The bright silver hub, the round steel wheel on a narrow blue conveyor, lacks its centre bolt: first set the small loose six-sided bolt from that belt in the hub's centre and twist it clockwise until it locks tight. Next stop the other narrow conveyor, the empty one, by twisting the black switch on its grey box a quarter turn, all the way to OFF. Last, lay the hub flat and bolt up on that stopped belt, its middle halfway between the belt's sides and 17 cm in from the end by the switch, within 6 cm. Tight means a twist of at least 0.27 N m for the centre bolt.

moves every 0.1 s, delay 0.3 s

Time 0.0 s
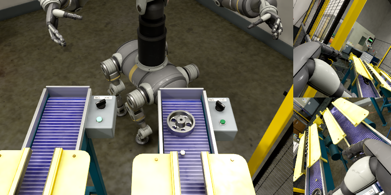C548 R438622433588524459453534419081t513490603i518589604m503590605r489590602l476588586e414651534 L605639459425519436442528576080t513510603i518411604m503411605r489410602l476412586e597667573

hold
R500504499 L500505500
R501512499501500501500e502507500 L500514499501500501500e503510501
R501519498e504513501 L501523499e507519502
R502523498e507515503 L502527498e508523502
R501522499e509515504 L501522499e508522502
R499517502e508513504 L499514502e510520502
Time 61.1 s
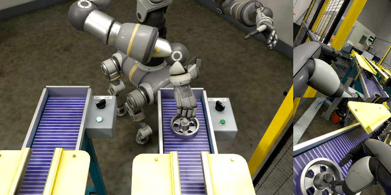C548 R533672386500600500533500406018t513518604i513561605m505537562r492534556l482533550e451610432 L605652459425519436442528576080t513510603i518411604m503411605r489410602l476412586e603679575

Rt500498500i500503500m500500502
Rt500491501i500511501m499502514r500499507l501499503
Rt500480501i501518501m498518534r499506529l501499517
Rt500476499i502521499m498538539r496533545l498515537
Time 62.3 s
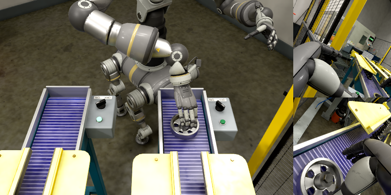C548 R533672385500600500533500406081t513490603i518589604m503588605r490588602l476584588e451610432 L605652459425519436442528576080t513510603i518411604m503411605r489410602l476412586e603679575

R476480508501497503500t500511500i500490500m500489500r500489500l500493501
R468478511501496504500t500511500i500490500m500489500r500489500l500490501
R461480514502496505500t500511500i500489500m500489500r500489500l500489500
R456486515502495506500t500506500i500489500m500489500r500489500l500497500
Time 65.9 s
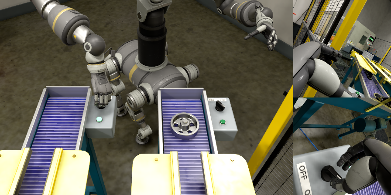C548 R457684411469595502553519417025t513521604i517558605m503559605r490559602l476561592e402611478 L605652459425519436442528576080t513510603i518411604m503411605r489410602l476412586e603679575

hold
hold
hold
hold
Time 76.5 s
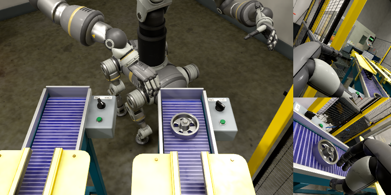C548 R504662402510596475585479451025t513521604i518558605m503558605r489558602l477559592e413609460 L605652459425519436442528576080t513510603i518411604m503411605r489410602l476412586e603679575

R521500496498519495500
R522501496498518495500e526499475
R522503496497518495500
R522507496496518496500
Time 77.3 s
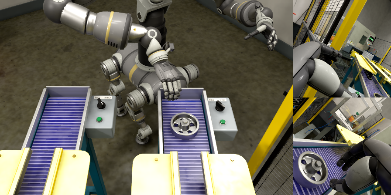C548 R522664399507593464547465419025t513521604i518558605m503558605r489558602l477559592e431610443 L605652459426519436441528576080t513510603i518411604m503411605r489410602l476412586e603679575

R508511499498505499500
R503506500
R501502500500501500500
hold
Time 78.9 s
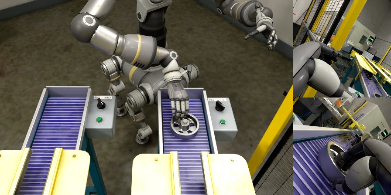C548 R530687398503591459527460413025t513521604i518558605m503558605r489558602l477559592e450622433 L605652459425519436442528576080t513510603i518411604m503411605r489410602l476412586e603679575

Rt500503500i500496500m500496500r500496500l500497500
Rt500505500i500495500m500495500r500495500l500495500
Ri500495500m500495500r500497500
Rt500504500i500495500m500494500r500500499l500495500
Rt500504500i500495500m500495500l500495500
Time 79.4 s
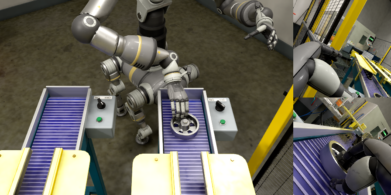C548 R530687398503591459527460413023t513521604i517557605m503557605r489557602l477559592e450622433 L605652459425519436442528576080t513510603i518411604m503411605r489410602l476412586e603679575

Rt500504500i500495500m500494500l500495500
Rt499504500i500499500m500499500l500495500
Rt499504500m500500499l500495500
Rt500504500l500495500
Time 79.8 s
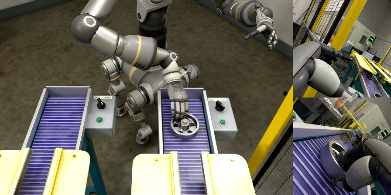C548 R530687397503591459527460413011t513527604i518551606m503550606r489557602l477552592e450622433 L605652459425519436442528576080t513510603i518411604m503411605r489410602l476412586e603679575

Rt501505498i500494498m500496498l500496500
Rt502518492i499487495m501491497r501498500
Rt504528485i499481492m501488496r501496499
R500497501t504530483i499480491m501488495r501495499
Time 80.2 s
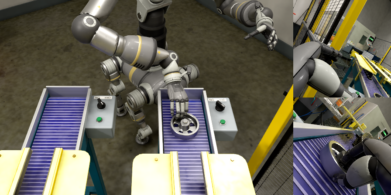C548 R530687397503591459527460413008t513530605i518551606m503550606r489557602l477546592e450622433 L605652459425519436442528576080t513510603i518411604m503411605r489410602l476412586e603679575

R500493500r500495499
R500485500
R500476500
R500468500r500494498e494485501
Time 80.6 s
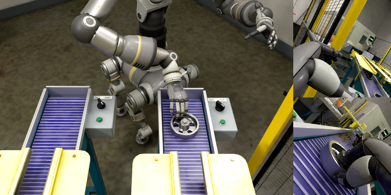C548 R530687398503591459527460412003t513533604i517548605m504548606r490556602l477544592e450622433 L605652459425519436442528576080t513510603i518411604m503411605r489410602l476412586e603679575

R500463500e493483501
R495460501498501500500e489485503
R485467502499502500500i499479490m500487492r500496499e482488507
R473476500499503500500e475492513
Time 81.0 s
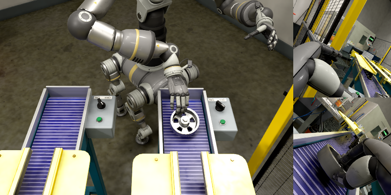C548 R530675397503592460527461412004t514533603i517549606m504549607r489555602l477544592e447617434 L605652459426519436442528576080t513510603i518411604m503411605r489410602l476412586e603679575

R462486500498505500500e468494518
R454493501498506500500e463496523
R449496502499506499500e460497529
R447497501499506499500e460497533
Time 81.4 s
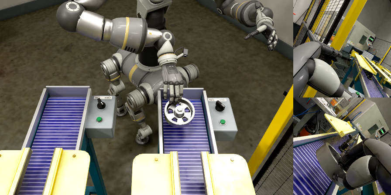C548 R521666397501592460524461411004t514533603i519549606m506549607r489556602l477544592e440613437 L605652459426519436442528576080t513510603i518411604m503411605r489410602l476412586e603679575

R447498501498506500500
R448497501498506500500
R447497502498506500500
R447497502498507500500
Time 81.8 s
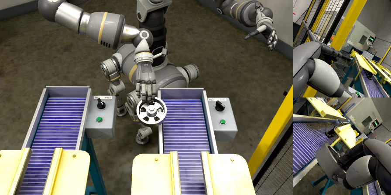C548 R496665397497592460515461409004t514532603i519549606m506549607r490556602l477544592e419611453 L605652459425519436442528576080t513510603i518411604m503411605r489410602l476412586e603679575

R447497501498507500500
R447497500498506500500e479497541
R447497501498506500500t502529485i497480491r501494498e482499541
R447496502498506500500
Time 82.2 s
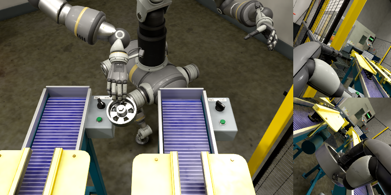C548 R475665398493591460507460409004t514532603i519549606m506549607r490556602l477544592e409610466 L605652459425519436442528576080t513510603i518411604m503411605r489410602l476412586e603679575

R448497502499506500500
R448498501499507500500
R449498501498506500500
R454502501498505500500
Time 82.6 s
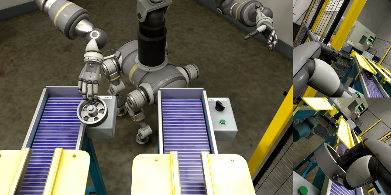C548 R449665398489591460497460408005t514532604i520549606m506549607r491556602l477544592e399607487 L605652459425519436442528576080t513510603i518411604m503411605r489410602l476412586e603679575

R464508501498505500500e498503514
R476514501e500508506
R487518501e501510500
R495516502499501501500e501508496
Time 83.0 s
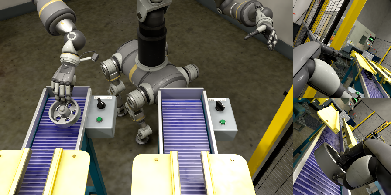C548 R429668397486591461490460409005t514532604i521549606m506549607r491556602l477544592e397606496 L605652459425519436442528576080t513510603i518411604m503411605r489410602l476412586e603679575

R499511501t503530484i496481491m498486492r500495498e501506496
R500504500e500503499
R500500501e500503501
R501497502498500500500t506530484m503488493r500497499e500502501
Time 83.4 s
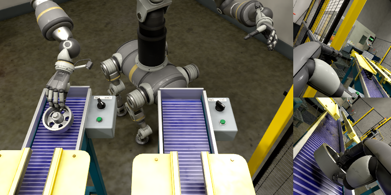C548 R425676398485591462488460409005t514531604i520549606m506549607r491556602l477544592e397608496 L605652459425519436442528576080t513510603i518411604m503411605r489410602l476412586e603679575

R501497502e500501501
Re500501501
Rt504529484i500479490m501487492r500499500
R500496501
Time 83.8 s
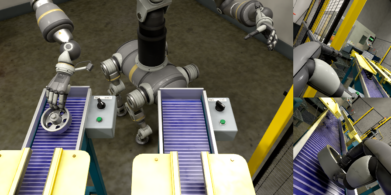C548 R425677398485591461488460409004t513532604i516549606m502548607r490554601l477544592e397609495 L605652459426519436442528576080t513510603i518411604m503411605r489410602l476412586e603679575

R501498501
R501501501
R500505501
R500508501
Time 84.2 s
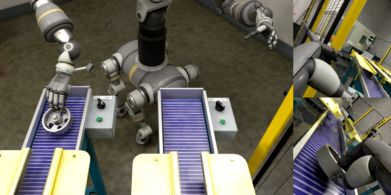C548 R425677397485591461488460409004t514532604i518549606m504548607r490555601l477544592e397609495 L605652459425519436442528576080t513510603i518411604m503411605r489410602l476412586e603678575

R501510501
R501510501
R500509501
R500509501t503529485i499481491m500487492
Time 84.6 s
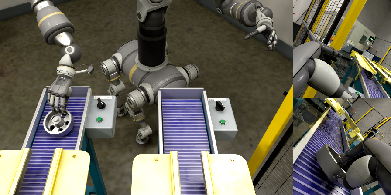C548 R425682397485591461488460409004t514532604i518549606m504548607r490555601l477544592e397611493 L605652459425519436442528576080t513510603i518411604m503411605r489410602l476412586e603678575

R500507500
R500505501
R499502501499500500500
hold
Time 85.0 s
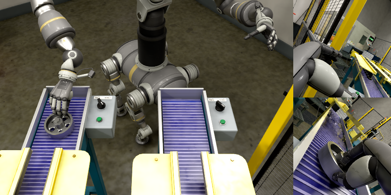C548 R426686397485591461489459410003t513532604i515547605m503547606r490555601l477544592e398613491 L605652459425519436442528576080t513510603i518411604m503411605r489410602l476412586e603678575

hold
hold
R500497501499500500500
hold
hold
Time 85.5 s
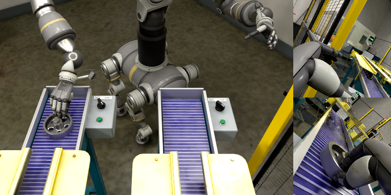C548 R425687397485590460489458410003t513532604i514547605m503547605r490554601l477544592e398613491 L605652459425519436442528576080t513510603i518411604m503411605r489410602l476412586e603678575

R501498500
R500497501499500500500
hold
hold
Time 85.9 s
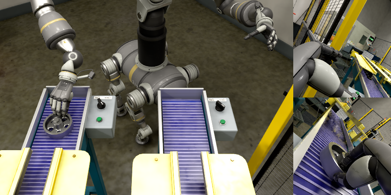C548 R425687398485590460489458410003t513532604i514547605m503547605r490554601l477544592e398613491 L605652459425519436442528576080t513510603i518411604m503411605r489410602l476412586e603678575

hold
hold
R501500500500500500500t501516494i502490496m501494497r500499500
Rt499500500i500499500m500499500r500500501
R500499500t500499500i500501500m500501500r500501500l500501500
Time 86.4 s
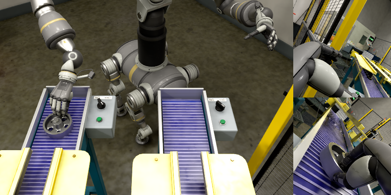C548 R425687398485590459489457410003t513532604i514547605m503547605r490554601l477544592e398613492 L605652459425519436442528576080t513510603i518411604m503411605r489410602l476412586e603678575

hold
Rt500500499i499501499m500501499r500502499l500502500
Rm500501500r500502500l500502500
Rt500496500i499505500m500506500r500505500l500505500
Rt500492500i501510500m500510499r500509501l500511500
Ri502509500m500508499r500509501
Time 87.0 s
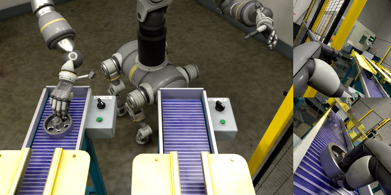C548 R425687398485590459489457410008t512528604i514550605m503549605r490556601l477546592e398613491 L605652459425519436442528576080t513510603i518411604m503411605r489410602l476412586e603678575

Ri503504500m501504500r500505501l500507500
Rr500501500l500505500
Rr500499500
R500499500501500500500i501499500r500498500
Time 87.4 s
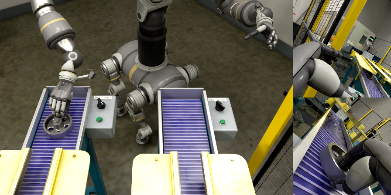C548 R425687398485590459489457410024t512522604i515558605m503557604r490564602l477555592e398613491 L605652459425519436442528576080t513510603i518411604m503411605r489410602l476412586e603678575

R500497500502500500500r500497500
R501492500502501499500r500497500
R500485500r500497500
R500476503501500500500r500497500
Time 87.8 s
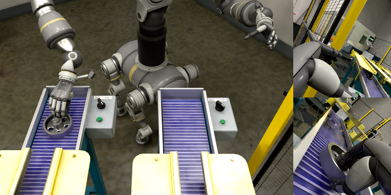C548 R425686398485591460489459410025t512520604i517558605m504558605r490563602l477559592e398612491 L605652459425519436442528576080t513510603i518411604m503411605r489410602l476412586e603678575

R500469507r500497500
R500464512
R500461517
R500460521
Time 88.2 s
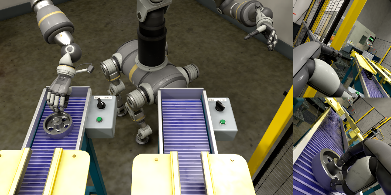C548 R425678399486591462488460409025t512520604i518558605m504558605r490560602l477559592e397610494 L605652459425519436442528576080t513510603i518411604m503411605r489410602l476412586e603678575

R500459523
R500461522
R500466520
R500474515e504485522
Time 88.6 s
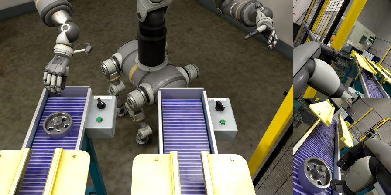C548 R425661406485591462488460409025t512520604i518557605m504558605r490558602l477559592e396602505 L605652459425519436442528576080t513510603i518411604m503411605r489410602l476412586e603678575

R500483510e503491515
R500491505
hold
hold
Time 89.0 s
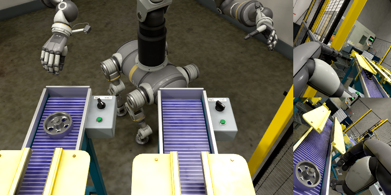C548 R425648414485591462488460409025t512520604i518557605m504558605r490558602l477559592e397592517 L605652459425519436441528576080t513510603i518411604m503411605r489410602l476412586e603679575

hold
hold
hold
hold
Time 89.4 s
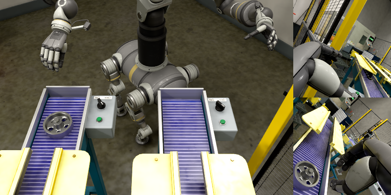C548 R425646415485591462489460409025t512520604i518557605m504558605r490558602l477559592e397591519 L605652459425519436442528576080t513510603i518411604m503411605r489410602l476412586e603679575

hold
hold
hold
hold
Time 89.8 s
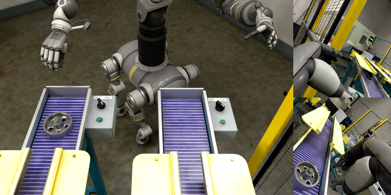C548 R425646415485591462488460409025t512520604i518557605m504558605r490558602l477559592e397591519 L605652459425519436442528576080t513510603i518411604m503411605r489410602l476412586e603678575

hold
hold
hold
hold
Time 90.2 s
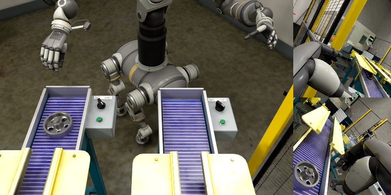C548 R425646415485591462488460409025t512520604i518557605m504558605r490558602l477559592e397591519 L605652459425519436442528576080t513510603i518411604m503411605r489410602l476412586e603678575

done
